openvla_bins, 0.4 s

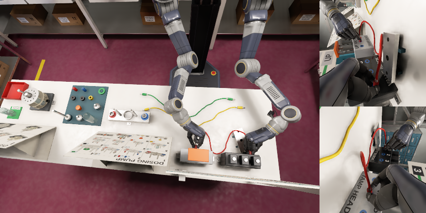R 177 193 859, 0 95 32, 99 4 -12, 0, tips 16 38 123, 16 59 125, 7 45 63, -10 43 56, -22 42 51. L 430 215 823, -2 94 34, 99 7 -13, 0, tips 17 -38 124, 17 -60 125, 7 -45 63, -10 -43 56, -22 -41 51. Base. Camera 1810, -10 -33 -94

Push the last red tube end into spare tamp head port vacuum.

131 123 131 128 128 128 1 126 106 140 123 151 141 128 128 128 128 128 128 128 128 128 127 120 132 129 128 128 0 127 151 141 123 104 142 128 128 128 128 128 128 128 128 128 129 128 128
